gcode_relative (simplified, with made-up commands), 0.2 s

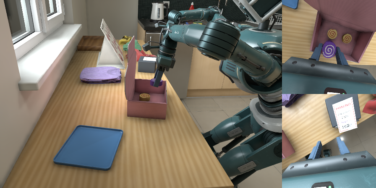R 458 -276 152, 24 0 -97, -1 -100 0, 50. L 433 168 140, 23 4 -97, 18 -98 1, 43. Base. Camera 332 1012 488, 17 -88 -43, -98 -21 4

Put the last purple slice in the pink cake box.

T2 G91 G1 X1.5 Y-52.5 Z-13.2 A0.0 B-0.1 C-1.6 S40.6
